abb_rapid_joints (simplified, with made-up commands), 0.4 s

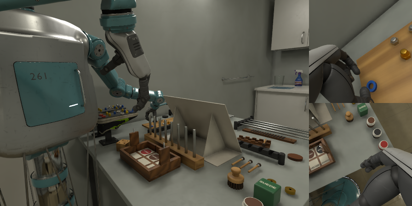R joints 84 18 -69 84 -84 95 -114, 413 -6 378, -72 23 -66, 69 19 -69, 96, tips 15 -12 123, 21 106 124, 4 106 125. L joints -20 41 40 62 14 -94 118, 37 710 45, 0 0 -100, 96 -27 0, 18, tips 17 -24 107, 17 -70 108, 7 -44 74. Torso joints 431. Base. Camera 695 -325 416, -51 84 -18, 86 51 -4
T_ROB_R: MoveAbsJ [84.3,18.2,-69.2,83.7,-84.2,95.2,-113.9], v10, fine, tool0;
T_ROB_R: g_MoveTo 96.0;
T_ROB_R: Set_thumb [15.0,-12.1,123.1];
T_ROB_R: Set_index [21.2,105.7,124.2];
T_ROB_R: Set_middle [4.0,106.3,125.3];
T_ROB_L: MoveAbsJ [-19.9,41.2,40.0,62.3,14.4,-93.5,118.5], v10, fine, tool0;
T_ROB_L: g_MoveTo 17.9;
T_ROB_L: Set_thumb [16.8,-24.0,106.7];
T_ROB_L: Set_index [16.9,-70.2,108.1];
T_ROB_L: Set_middle [6.6,-43.7,73.7];
Set_torso [431.4];
Set_base [0.0,0.0,0.0];

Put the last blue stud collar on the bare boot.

T_ROB_R: MoveAbsJ [84.3,18.1,-69.2,83.6,-84.2,95.2,-113.9], v10, fine, tool0;
T_ROB_R: Set_thumb [15.0,-12.0,123.1];
T_ROB_R: Set_index [21.2,105.6,124.3];
T_ROB_L: MoveAbsJ [-18.5,41.1,39.2,59.7,13.9,-91.8,118.7], v30, fine, tool0;
T_ROB_L: g_MoveTo 18.1;
T_ROB_L: Set_thumb [16.9,-23.8,106.7];
T_ROB_L: Set_middle [6.7,-43.7,73.8];
Set_base [0.0,-0.3,0.0];
